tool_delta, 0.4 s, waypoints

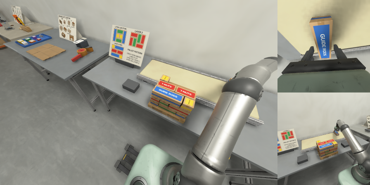R 712 487 471, 20 94 27, -80 0 60, 68. Base. Camera 550, 0 78 63, 100 0 0

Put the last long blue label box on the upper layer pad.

R500500521499500499500 B499500500
